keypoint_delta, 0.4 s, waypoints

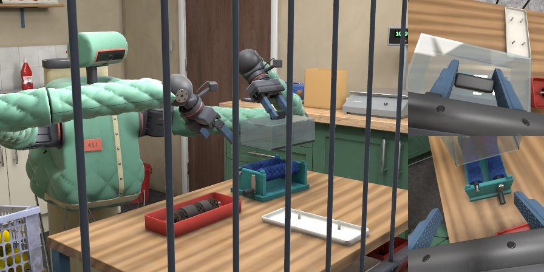R 37 326 1627, 55 71 45, 63 0 -78, 110. L 232 278 1725, 44 72 -54, -77 0 -63, 52. Base. Camera 522, 0 20 98, 100 1 0

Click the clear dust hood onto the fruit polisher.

R498498500500500500500500500 L476542488508500507492500493 B500500499
